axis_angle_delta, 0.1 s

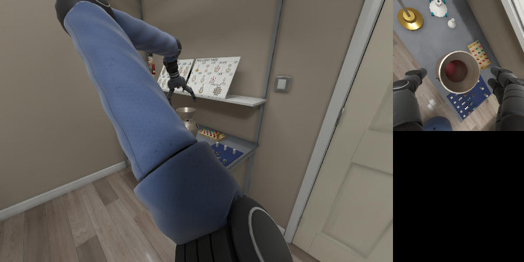R 480 -1019 1076, -7 -40 -92, -86 -44 25, 143, tips 0 -84 177, 15 82 178, -15 82 178. Base. Head -72 22. Camera 83 -95 1284, 28 -88 -39, -95 -31 0

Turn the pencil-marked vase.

position: -0.6 -1.2 -0.4; rotation: 0.89 -0.05 0.46 12.5; thumb: 0.0 0.0 0.0; index: 0.0 -0.1 0.0; middle: 0.0 0.0 -0.1
base: 0.0 0.0 0.0
head: 0.1 0.0
